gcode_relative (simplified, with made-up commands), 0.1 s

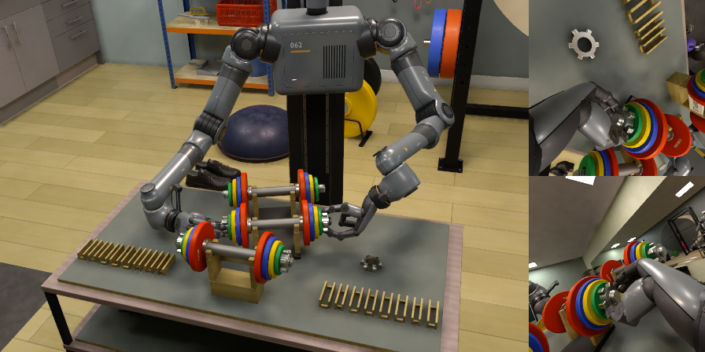R 589 -292 854, 10 98 -20, 89 0 45, 36, tips 17 21 123, 26 71 124, 6 76 124, -13 40 59. L 574 -5 856, -19 -98 -8, -21 -4 98, 36, tips 16 -21 123, 26 -72 125, 6 -76 125, -13 -40 61. Base. Camera 1735 -97 1727, -85 -5 -53, -2 100 -6

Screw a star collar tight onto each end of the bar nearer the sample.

T1 G91 G1 X-0.4 Y0.6 Z0.0 A-0.3 B5.1 C-0.1 S20.8
T2 G91 G1 X-0.2 Y0.5 Z-0.1 A0.1 B-3.0 C0.0 S21.7
T2 M100 (thumb) 0.8 -3.6 -2.0
T2 M100 (index) -0.5 1.9 -0.9
T2 M100 (middle) 0.0 1.9 -1.0
